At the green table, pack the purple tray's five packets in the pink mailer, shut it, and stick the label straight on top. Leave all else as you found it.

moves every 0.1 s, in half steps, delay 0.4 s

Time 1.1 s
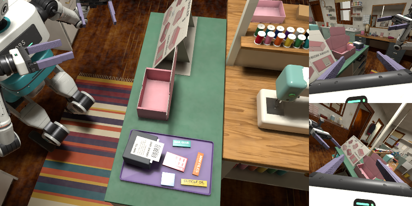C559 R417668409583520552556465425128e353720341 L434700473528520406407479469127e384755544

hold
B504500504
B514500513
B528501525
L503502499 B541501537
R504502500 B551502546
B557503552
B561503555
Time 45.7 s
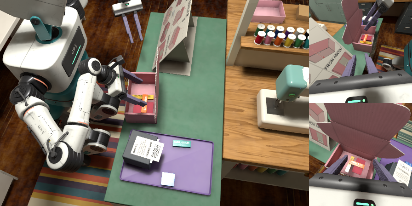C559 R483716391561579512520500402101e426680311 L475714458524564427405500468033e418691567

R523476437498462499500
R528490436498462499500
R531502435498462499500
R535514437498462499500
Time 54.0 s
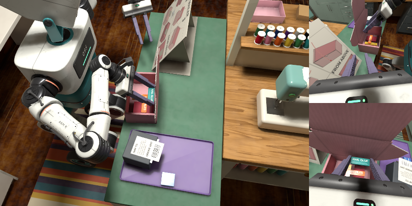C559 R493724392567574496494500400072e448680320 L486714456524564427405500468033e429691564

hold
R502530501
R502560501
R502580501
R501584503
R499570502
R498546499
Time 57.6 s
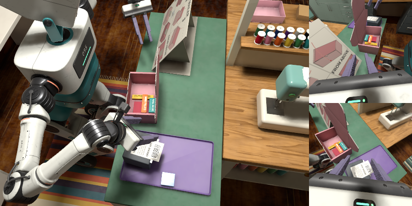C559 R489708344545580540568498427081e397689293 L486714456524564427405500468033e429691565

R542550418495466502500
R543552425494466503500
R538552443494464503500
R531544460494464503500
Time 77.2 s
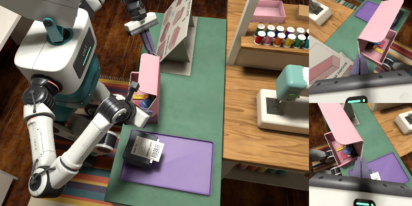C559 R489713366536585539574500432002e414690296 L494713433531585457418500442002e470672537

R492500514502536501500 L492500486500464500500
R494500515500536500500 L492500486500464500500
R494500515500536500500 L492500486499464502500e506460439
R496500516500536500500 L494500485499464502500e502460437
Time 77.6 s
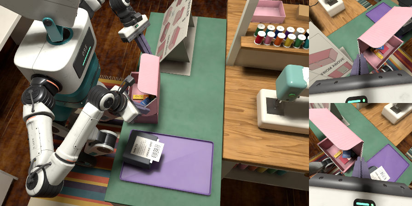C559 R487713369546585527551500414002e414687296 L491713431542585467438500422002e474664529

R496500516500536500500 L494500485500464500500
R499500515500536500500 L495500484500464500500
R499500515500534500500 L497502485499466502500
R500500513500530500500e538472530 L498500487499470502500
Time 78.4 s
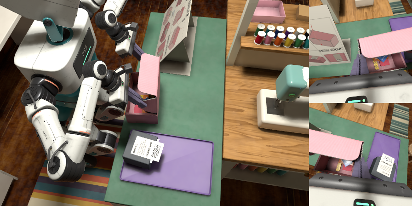C559 R485713375553585499498500400002e431678305 L489712425553585494489500401002e477649501

hold
hold
R502500501 L503500499 B499500500
R504500500 B498500500
R507500499 L505500498 B497500500
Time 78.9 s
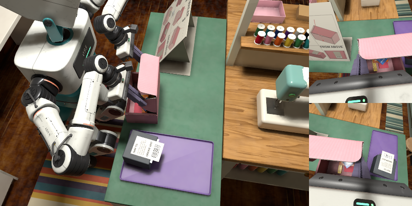C559 R485713376553585494490500401002e435675309 L489712424553585499497500400002e476647496

R510500499 L511500497 B495500500
R513500498 L514500496 B494500500
R514500499 L514500496 B492500500
R517500498 L516500495 B491500500
R520500497 L518500496 B490500500
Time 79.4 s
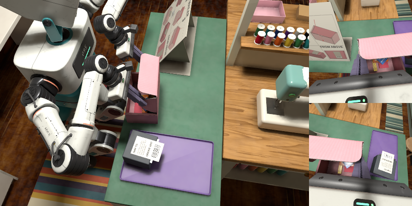C559 R485713376553585494490500401002e434675309 L489712424553585499497500400002e476648496

R520500497 L521500495 B489500500
R523500496 L523500495 B488500500
R525500496 L525500496 B488500500
R528500495 L528500495 B487500500
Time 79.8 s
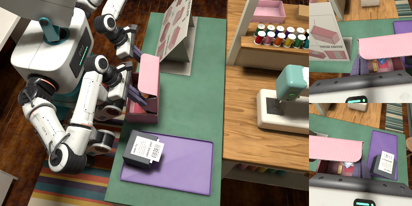C559 R485713376553585494490500401002e432676310 L489712424553585499497500400002e473649497

R528500495 L531500494 B485500500
R528500495 L529500493 B484500501
R531500494 L531500494 B484500501
R532500495 L532500495 B484500500
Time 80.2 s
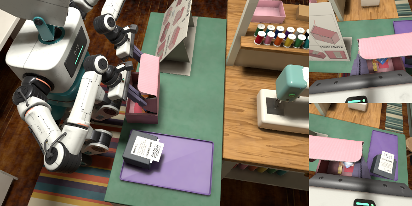C559 R485713376553585494490500401002e428677311 L489712424553585499497500400002e469650498

R532500495 L532500495 B484500500
R532500495 L532500492 B484500500
R533500493 L533500493e502502496 B484500500
R533500493 L533500493e502500496 B483500500
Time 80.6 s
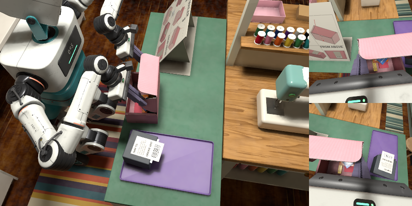C559 R485713376553585494490500401002e423677313 L489712424553585499497500400002e463652499

R532500495 L532500492 B483500500
R531500494 L531500494 B484500500
R531500494 L531500494 B484500500
R531500494 L531500494 B484500500
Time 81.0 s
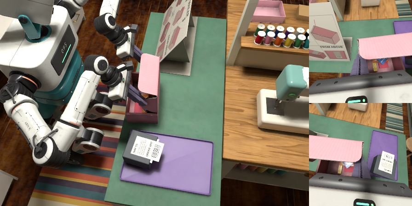C559 R486713376553585494490500401002e418678316 L489712424553585499497500400002e457653500

R530500496 L529500493 B485500500
R528500495 L528500495 B486500500
R525500496 L526500494 B487500500
R523500496 L525500496 B488500500
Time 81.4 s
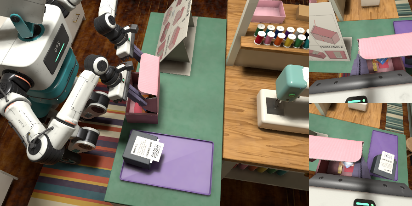C559 R485713376553585495490500401002e412679319 L489712424553585499497500400002e451654500

R523500496 L523500496 B489500501
R522500498 L521500495 B489500501
R518500496 L518500496 B490500500
R515500497 L515500497 B492500500
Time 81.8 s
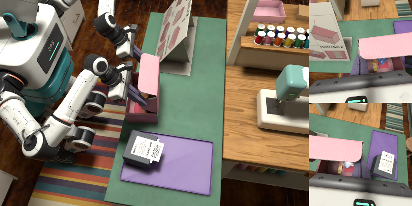C559 R485713376553585494490500401002e408679322 L489712424553585499497500400002e446656500

R513500498 L513500498 B494500500
R512500500 L513500498 B495500500
R509500500 L508500498 B496500500
R505500498 L505500498 B497500500
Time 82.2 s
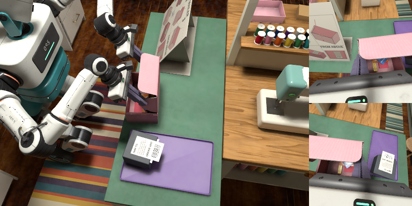C559 R485713376553585494490500401002e405679324 L488712424553585499497500400002e442657500

R503500499
hold
hold
R494506499499500490500 L494506499499500490500
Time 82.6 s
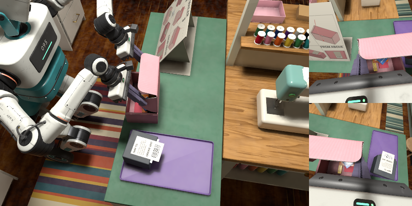C559 R485713376553585495490500401002e404679326 L489712424553585499497500400002e440657499

R485510499498500478500 L485510499498500478500
R479514497497500471500 L479516497499500472500
R478516499498500470500 L478518499498500470500
R479520500498500467500 L479520500498500467500
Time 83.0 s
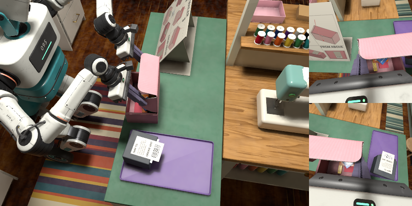C559 R485713376554584494490500400002e403679326 L489713424554584499497500400002e439657499

R481520501498500467500 L481522501498500467500
R484522500498500467500 L484524500498500467500
R486524501497500469500 L484524500498500467500
R487520502499500472500 L487520500499500472500
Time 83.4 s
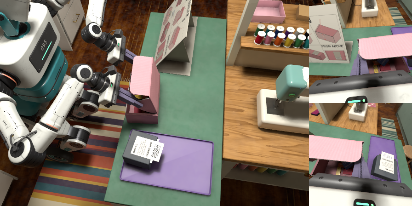C559 R481716376571570493490501401002e396684318 L484716424572570497497499400002e439656500

R490514501500500479500 L489516499498500478500
R496508503499500490500 L496510500500500488500e500502479
R499504502
hold
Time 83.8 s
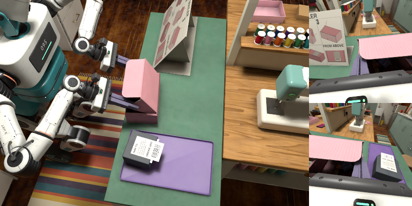C559 R477721376587549492490502401002e390693313 L481720424587549496496498400002e439657495

hold
L500500500500500500540
L500500500500500500540
L500502500500500500540
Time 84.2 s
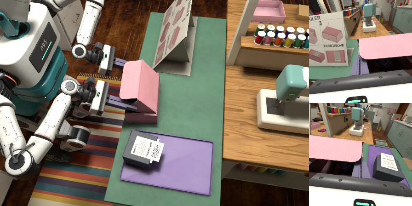C559 R476722377590542491490502401002e388697312 L480722424591542496496498400002e440658490

R500500500 L500500500500500500540
L500500500500500500537
hold
hold
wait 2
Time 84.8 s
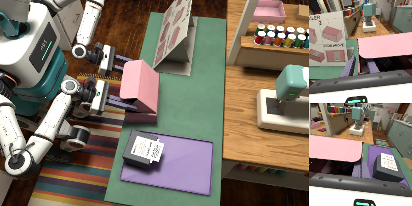C559 R476722377590543492490502401002e388696312 L480722424590543496496498400042e440658490

hold
L485496503501502503500
L455492507502506505500
L445486525503512511500
L459484550507520517500
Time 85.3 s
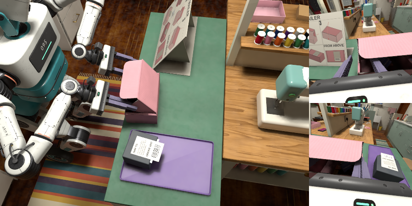C559 R476722377590543492490502401002e388696312 L480722424590542496496498400065e440658490

L478482565507526520500e476480644
L492480564505530521500e460492661
L503474549504532518500e449506652
L505468532506534515500
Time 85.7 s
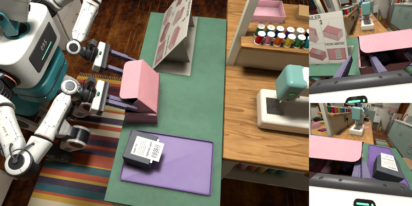C559 R476722376590543492490502400002e388696312 L472720427588546492491499400065e439656494

L507460517505534512500
L508456507506534510500
L511458497507536508500
L510460490505536507500
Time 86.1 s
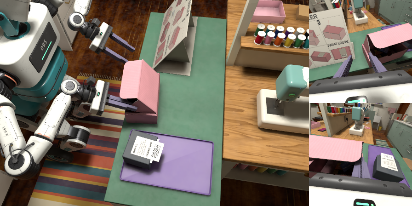C559 R476722377590543492490502401002e388696312 L470716440577559476470500405065e431654526

L510464482503536506500
L510468474504536505500e501502503
L511474467504536505500e510500490
L509478462504536502500e517502482
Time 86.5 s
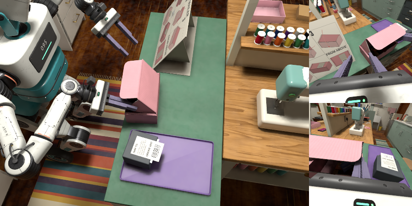C559 R476722377590543492490502401002e388696312 L471707441563566460446501416065e422658543

L510484457504538502500
L510484453504538502500
L509488450502536501500
L508490447502536501500
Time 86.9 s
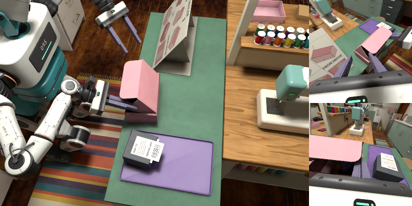C559 R476722377590543492490501401002e388696312 L473700436547570447425500433065e422659544

L507494445500536500500
L507498442498538499500
L506502439498538499500
L503506436498536499500
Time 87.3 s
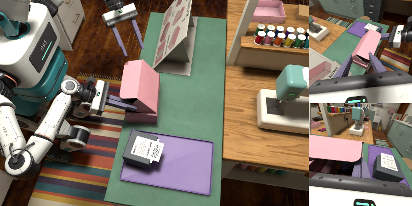C559 R476722377590543492490501401002e388696312 L475696426530572438410500457065e429661537

L499514436496534498500
L499522440496530498500
L499530452496520498500
L495538468498510499500
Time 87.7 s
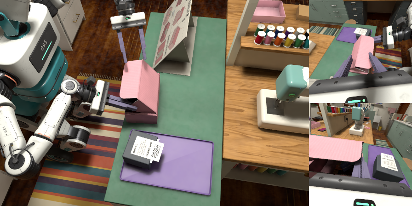C559 R476722377590543492490501401002e388696312 L477696413511572432401499484065e437665525

L495534484
L497518494
hold
L502500501
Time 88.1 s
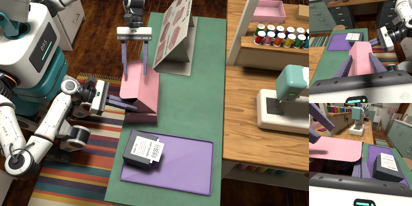C559 R476722377590543492490501401002e388696312 L476700401496571430400500506065e443671512

hold
hold
hold
R500500500501500498520
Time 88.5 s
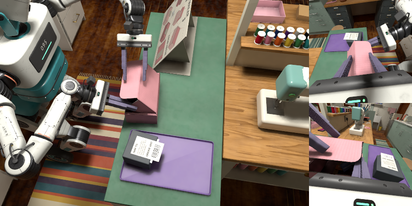C559 R476722377590543492490501401002e388696312 L475705398495571430400500507065e444673511

hold
hold
hold
hold
hold
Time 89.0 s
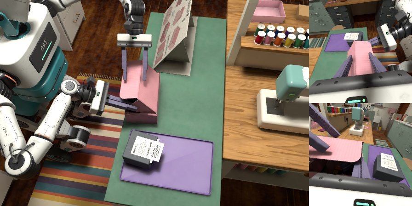C559 R476722377590542492490502401002e388697312 L475705398495571430400500507065e444673511

R484498500498496504500
R453492502498492508500e473476483
R442484482498486512500 Le498496504
R453480445498482520500
R472482430501486523500
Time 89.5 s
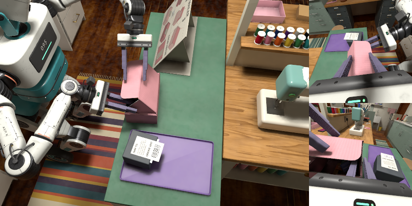C559 R476722377590542492490502401022e388697312 L476704398495571430400500507065e444673511

R490490442504496530500
R508500456504504534500 L499512502
R517508464506510535500 L499530506500498500500
R521512466506512535500 L501542507
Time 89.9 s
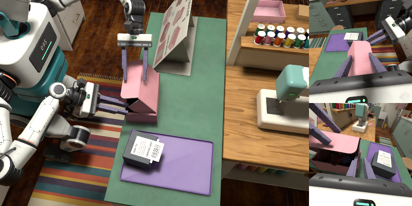C559 R466719371586550499499499400022e374691305 L476704399495571429400500507065e444672511

R523512467503512536500 L505544503
R523514467503512536500 L511544501
R523514467504512534500 L513542500
R523514467504512534500 L513540500
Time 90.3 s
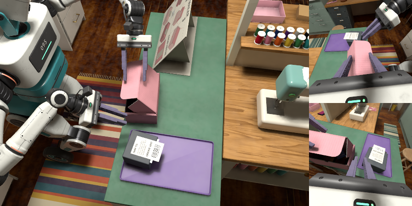C559 R467719361572569501498503400022e370687304 L475707399496571429400500506065e444673512

R523512467504512534500 L509538500
R523510467504512534500 L504538500
R521510466502512533500 L497536501
R521510466502512533500 L493528501
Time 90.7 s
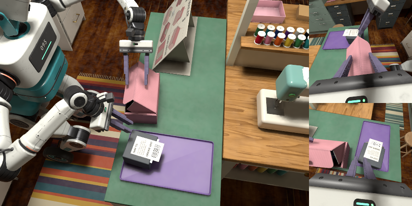C559 R472721353551586498488505401022e381684309 L477714399496570429400501506066e445678513

R523512467502512533500 L493520501
R520512472503510531500
R515510476502508526500
R511508483500506516500 L499510502
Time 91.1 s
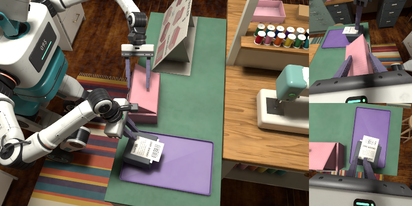C559 R476723346527596498479504402022e393681317 L477720399497570429400501506067e445680513

R508504490499504506500
hold
hold
hold
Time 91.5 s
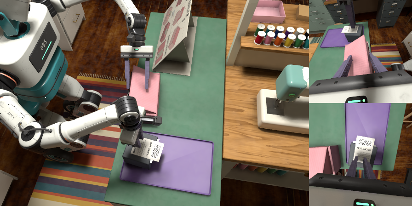C559 R480726341503600500471501404022e406678329 L477721399497570429400501506066e445681514

hold
hold
hold
R500500500500500500540 L490516501503500504517
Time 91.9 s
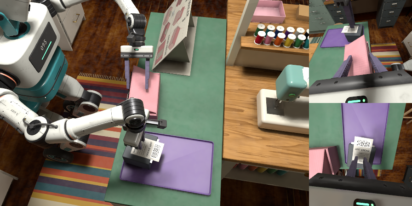C559 R481726339500600500470500405022e408678332 L477721399497570429400501506067e445681514

R500500500500500500540 L481524501
R500500500500500500540 L481528501
R500502500500500500540 L488532500e499502502
R500502500500500500540 L493534501e501504498
R500500500500500500540 L496528500e501514503
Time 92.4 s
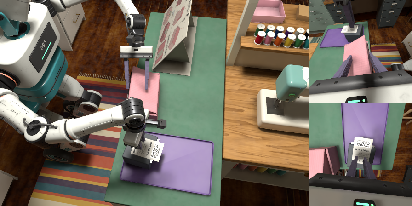C559 R481726339500600500470500405022e408678332 L476722399497570429400501506067e445681514

R500498500500500500540 Le502512501
R500502500502500501540 L499508502
R501502498502500501540 L502480505
R500502500500500500537 L506452515
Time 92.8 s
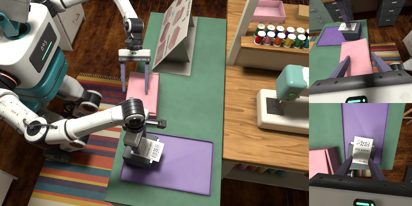C559 R481726339500600500470500405062e408678332 L474727399496570429400501506084e445681515

L522434539
R500502500 L535438565
R500520500 L540444577
R498540499500502500500 L541448575
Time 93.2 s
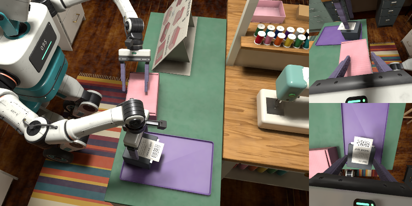C559 R481726339500600501470501405102e408678332 L474725400496571429400500506084e445682515

R499550497 L533458564
R501550498 L526468548
R500552500 L515482527e493488508
R500550500
